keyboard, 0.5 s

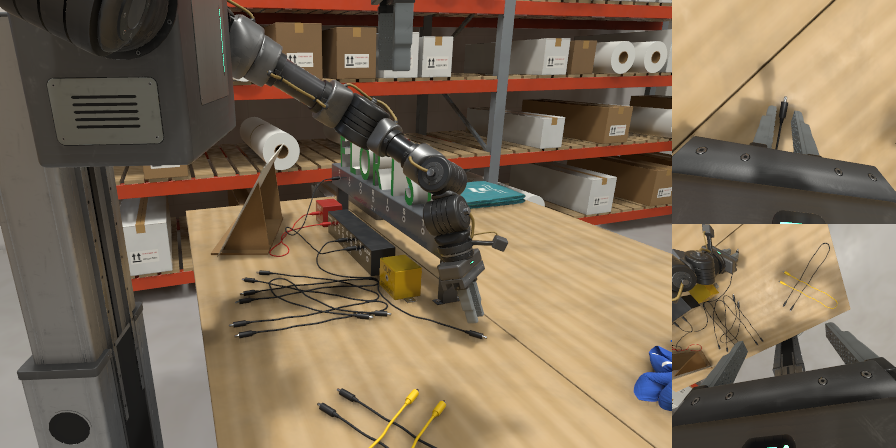R 74 -4 657, 0 100 0, 5 0 -100, 110. L 275 479 851, 29 94 -21, -58 0 -81, 23. Base. Camera 530, 0 32 95, 100 1 0

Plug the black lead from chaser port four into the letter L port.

L> f30 q2
